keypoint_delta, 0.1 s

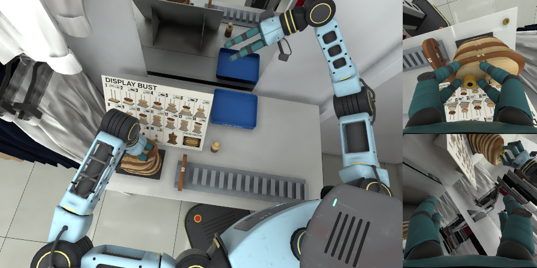R 156 531 466, -77 64 -4, -42 -56 -71, 112, tips 19 -66 131, 19 66 131, -19 66 131, -19 -66 131. L -144 733 199, 0 100 1, -93 0 37, 32, tips 18 24 131, 19 -24 131, -19 -24 131, -19 23 131. Base. Camera 1006, 9 94 34, 100 -9 0

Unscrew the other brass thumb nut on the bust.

R500500500t500500500i500500500m500500500r500500500 L492501505518500518483499484t500500500i500500500m500500500r500501500 B500500500
